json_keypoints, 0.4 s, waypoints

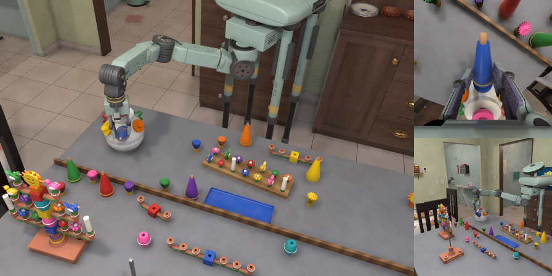R 825 -130 169, 0 0 -100, 75 -66 0, 41. Base. Camera 1468 773 1085, -60 -45 -66, -63 78 3
{"arm": {"points": [824.9, -130.1, 288.7, 801.8, -110.2, 168.6, 847.8, -150.3, 168.7]}, "base": [0.0, 0.0, 0.000]}

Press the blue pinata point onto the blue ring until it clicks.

{"arm": {"points": [820.7, -134.9, 285.8, 798.8, -116.1, 165.8, 842.3, -154.1, 165.8]}, "base": [-0.2, 0.0, 0.000]}
